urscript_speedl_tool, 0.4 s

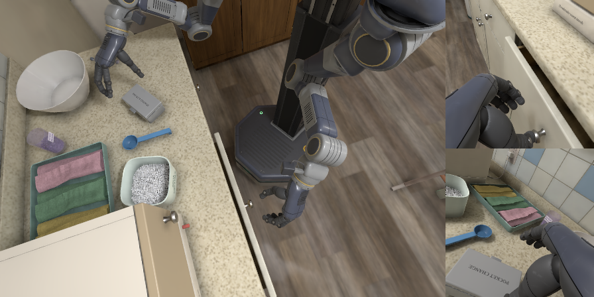R -362 540 434, 5 94 -33, -65 -23 -72, 96, tips 15 -12 123, 21 106 124, 4 106 125, -13 107 122, -28 104 102. L 51 672 74, -66 75 4, -15 -18 97, 44, tips 15 -18 124, 21 -76 125, 4 -76 125, -12 -77 122, -27 -79 109. Camera 818, -10 93 36, 99 11 0

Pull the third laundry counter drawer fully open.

speedl(in_tool([-0.001, 0.000, 0.000, 0.00, 0.00, 0.00]), a=5) # right
rq_move(0) # right
set_thumb([0.000, 0.000, 0.000]) # right
set_index([0.000, 0.000, 0.000]) # right
set_middle([0.000, 0.000, 0.000]) # right
set_ring([0.000, 0.000, 0.000]) # right
set_little([0.000, 0.000, 0.000]) # right
speedl(in_tool([-0.059, 0.017, 0.169, 0.08, -0.10, -0.37]), a=5) # left
rq_move(142) # left
set_thumb([0.000, -0.003, 0.000]) # left
set_index([0.000, 0.003, 0.000]) # left
set_middle([0.000, 0.003, 0.000]) # left
set_ring([0.000, 0.000, 0.000]) # left
set_little([0.000, 0.000, 0.000]) # left
